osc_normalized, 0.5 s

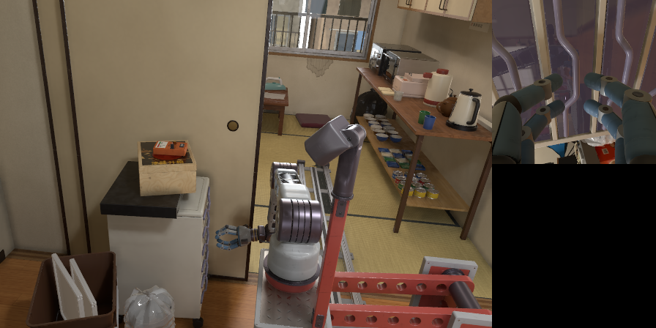R 609 -527 387, 98 9 -19, -18 -2 -98, 24, tips 18 -20 147, 18 20 147, -18 20 147, -18 -20 147. Base. Camera 428 1014 1469, 5 -91 -41, -99 -8 7

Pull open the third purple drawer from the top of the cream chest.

[0.277, 0.007, -0.061, -0.002, -0.049, -0.006, 0.90, 0.000, 0.057, -0.002, 0.000, -0.067, -0.001, 0.000, -0.067, -0.001, 0.000, 0.067, -0.001, 0.000, 0.000, 0.000]
